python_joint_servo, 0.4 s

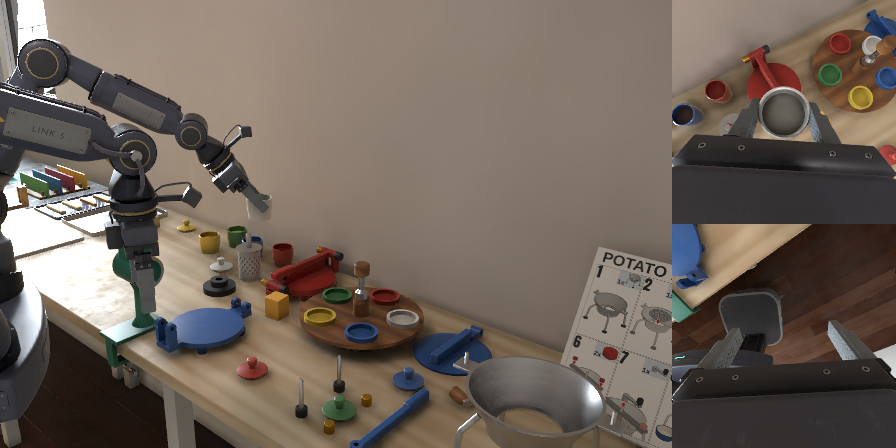R joints -13 -2 -15 114 -22 69 6, 339 -289 252, 0 0 -100, 0 -100 0, 110. L joints -30 39 -24 86 -11 22 7, 655 108 239, 63 -11 -77, -17 -99 0, 59. Torso joints 541. Base. Camera 250 -1235 687, 38 86 -34, 92 -40 1
right.servo_j([-0.232, -0.036, -0.267, 1.988, -0.387, 1.203, 0.109])
right.gripper.move(0.110)
left.servo_j([-0.515, 0.672, -0.416, 1.493, -0.193, 0.386, 0.126])
left.gripper.move(0.059)
torso.move(0.541)
base.move(0.000, 0.000, 0.000)

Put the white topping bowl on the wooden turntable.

right.servo_j([-0.231, -0.036, -0.267, 1.988, -0.387, 1.202, 0.108])
left.servo_j([-0.697, 0.843, -0.678, 1.341, -0.175, 0.499, 0.484])
left.gripper.move(0.053)
